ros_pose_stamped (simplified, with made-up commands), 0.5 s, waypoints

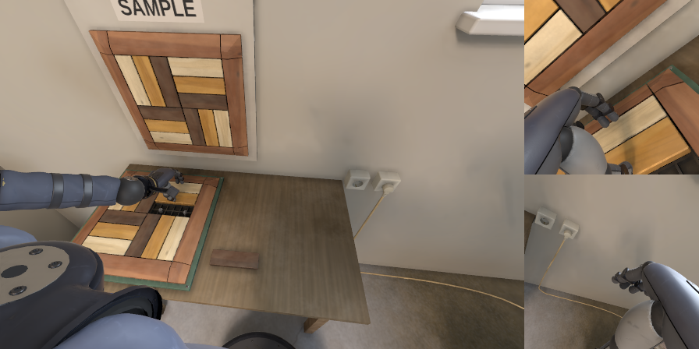R 379 -360 386, 0 0 -100, 100 0 0, 96, tips 15 -12 123, 21 106 124, 4 106 125, -13 107 122, -28 104 102. L 434 506 66, 21 5 -98, -93 -30 -22, 53, tips 15 -12 124, 24 -80 126, 7 -81 126, -10 -40 66, -22 -40 58. Base. Head 24 47. Camera 122 32 655, 62 28 -73, 41 -91 0
right_pose: {position: {x: 0.3795, y: -0.3603, z: 0.3858}, orientation: {x: 0.707, y: 0.707, z: 0.000, w: 0.000}}
right_gripper: {position: 0.0960}
right_thumb: {thumb_x: 0.0149, thumb_y: -0.0120, thumb_z: 0.1231}
right_index: {index_x: 0.0211, index_y: 0.1056, index_z: 0.1242}
right_middle: {middle_x: 0.0039, middle_y: 0.1063, middle_z: 0.1253}
right_ring: {ring_x: -0.0125, ring_y: 0.1067, ring_z: 0.1216}
right_little: {little_x: -0.0281, little_y: 0.1044, little_z: 0.1022}
left_pose: {position: {x: 0.4341, y: 0.5056, z: 0.0660}, orientation: {x: -0.805, y: 0.584, z: -0.070, w: 0.083}}
left_gripper: {position: 0.0535}
left_thumb: {thumb_x: 0.0152, thumb_y: -0.0119, thumb_z: 0.1240}
left_index: {index_x: 0.0241, index_y: -0.0803, index_z: 0.1256}
left_middle: {middle_x: 0.0065, middle_y: -0.0806, middle_z: 0.1259}
left_ring: {ring_x: -0.0098, ring_y: -0.0404, ring_z: 0.0655}
left_little: {little_x: -0.0217, little_y: -0.0395, little_z: 0.0581}
base: {forward: 0.0000, left: 0.0000, turn_left: 0.000}
head: {pan: 0.419, tilt: 0.820}

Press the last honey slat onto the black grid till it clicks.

right_pose: {position: {x: 0.3747, y: -0.3653, z: 0.3843}, orientation: {x: 0.707, y: 0.707, z: 0.003, w: 0.000}}
left_pose: {position: {x: 0.4516, y: 0.5111, z: 0.0382}, orientation: {x: -0.804, y: 0.584, z: -0.062, w: 0.088}}
left_gripper: {position: 0.0525}
left_thumb: {thumb_x: 0.0151, thumb_y: -0.0134, thumb_z: 0.1243}
left_index: {index_x: 0.0241, index_y: -0.0798, index_z: 0.1256}
left_middle: {middle_x: 0.0065, middle_y: -0.0806, middle_z: 0.1249}
left_ring: {ring_x: -0.0098, ring_y: -0.0405, ring_z: 0.0659}
left_little: {little_x: -0.0207, little_y: -0.0396, little_z: 0.0590}
